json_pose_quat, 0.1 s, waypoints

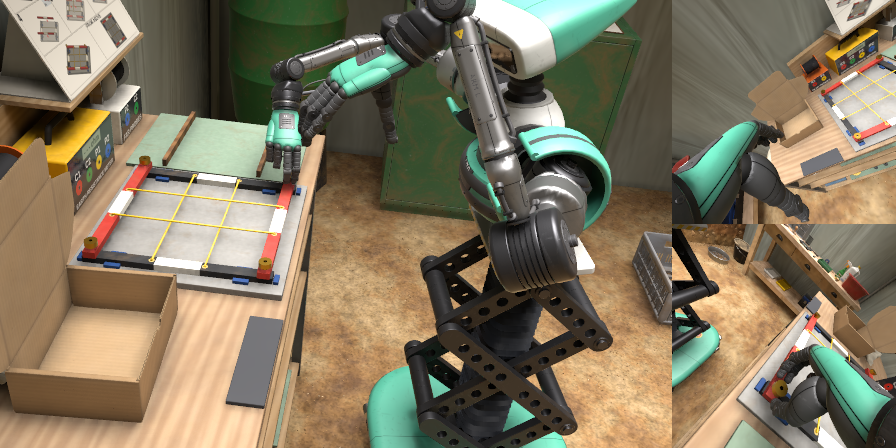R 476 -167 922, 1 0 -100, -2 100 0, 30, tips 15 25 124, 24 69 125, 7 69 125, -10 40 66, -22 39 59. L 412 323 1268, 0 0 -100, -100 0 0, 96, tips 15 12 123, 21 -106 124, 4 -106 125, -13 -107 122, -28 -104 102. Base. Camera 519 1203 1701, -10 -83 -55, -99 6 9
{"right": {"position": [0.476, -0.167, 0.922], "rotation": [0.003, -0.011, 1.000, 0.001], "gripper": 0.030, "thumb": [0.015, 0.025, 0.124], "index": [0.024, 0.069, 0.125], "middle": [0.007, 0.069, 0.125], "ring": [-0.010, 0.040, 0.066], "little": [-0.022, 0.039, 0.059]}, "left": {"position": [0.412, 0.323, 1.268], "rotation": [0.000, 0.707, -0.707, 0.002], "gripper": 0.096, "thumb": [0.015, 0.012, 0.123], "index": [0.021, -0.106, 0.124], "middle": [0.004, -0.106, 0.125], "ring": [-0.013, -0.107, 0.122], "little": [-0.028, -0.104, 0.102]}, "base": [0.000, 0.000, 0.000]}

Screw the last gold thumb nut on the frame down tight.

{"right": {"position": [0.476, -0.168, 0.922], "rotation": [0.003, -0.008, 1.000, -0.001], "gripper": 0.025, "thumb": [0.015, 0.028, 0.124], "index": [0.024, 0.067, 0.125], "middle": [0.007, 0.066, 0.125], "little": [-0.021, 0.039, 0.060]}, "left": {"position": [0.413, 0.323, 1.268], "rotation": [0.000, 0.707, -0.707, -0.001]}}
